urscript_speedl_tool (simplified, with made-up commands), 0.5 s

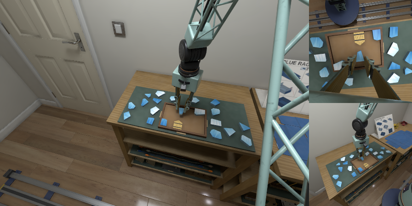R 156 594 524, 3 100 1, -87 2 49, 34. Camera 674, 0 73 68, 100 0 0

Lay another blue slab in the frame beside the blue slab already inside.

speedl(in_tool([0.095, 0.121, 0.010, 0.01, 0.00, 0.34]), a=5)
rq_move(214)
